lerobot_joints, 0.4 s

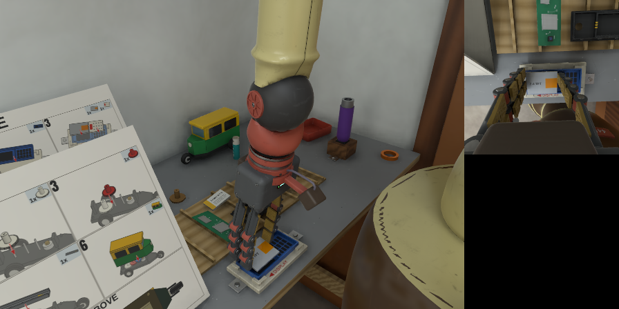R joints -32 8 37 132 38 -6 -16, 319 163 52, 16 2 -99, 18 -98 0, 58. Torso joints 253. Camera -45 452 492, 72 -49 -49, -58 -82 -3
{"j1.pos": -32.4, "j2.pos": 7.7, "j3.pos": 36.8, "j4.pos": 131.5, "j5.pos": 38.2, "j6.pos": -5.9, "j7.pos": -16.4, "grip.pos": 44, "t1.pos": 253.1}

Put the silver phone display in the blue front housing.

{"j1.pos": -32.8, "j2.pos": 7.6, "j3.pos": 37.7, "j4.pos": 131.0, "j5.pos": 38.1, "j6.pos": -6.6, "j7.pos": -15.9, "grip.pos": 40, "t1.pos": 253.3}
